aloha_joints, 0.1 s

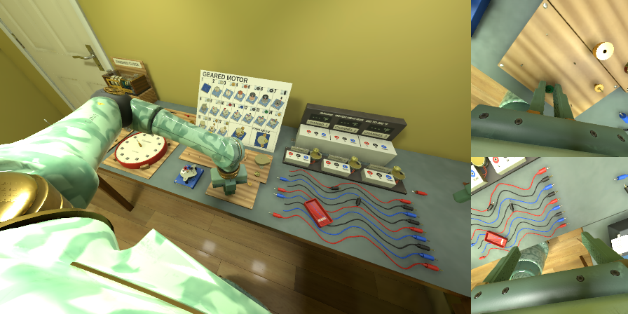R joints 97 57 -76 90 135 -129 80, 519 -355 232, 0 0 -100, 0 -100 0, 110. L joints 89 48 -109 119 95 -84 140, 391 202 18, 0 0 -100, 64 -77 0, 15. Torso joints 305. Base. Camera 148 39 531, 58 33 -74, 49 -87 0
[1.551, 0.840, -1.898, 2.083, 1.663, -1.472, 2.440, 0.14, 1.687, 0.988, -1.321, 1.579, 2.364, -2.251, 1.395, 1.00, 0.305, 0.000, 0.000, 0.000]

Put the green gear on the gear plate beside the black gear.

[1.562, 0.842, -1.896, 2.088, 1.677, -1.480, 2.442, 0.07, 1.687, 0.989, -1.321, 1.579, 2.364, -2.251, 1.395, 1.00, 0.305, 0.000, 0.000, 0.000]
